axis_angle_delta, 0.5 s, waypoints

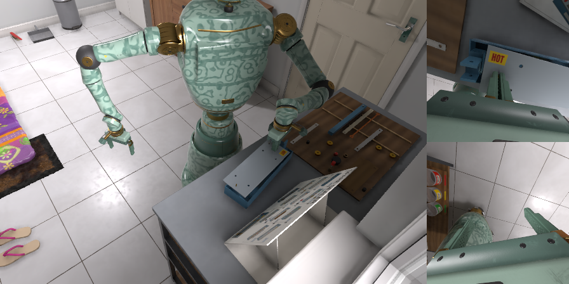R 103 -523 682, 0 0 -100, -56 -83 0, 110. L 427 131 897, 1 -2 -100, 59 -81 2, 3. Base. Camera 1145 -341 1798, -65 18 -73, 24 97 3

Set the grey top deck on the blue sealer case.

right position: 0.0 0.0 0.0
left position: -0.1 0.4 -0.9; rotation: -0.25 -0.43 0.87 2.4; gripper: 0.0
base: 0.0 0.0 0.0
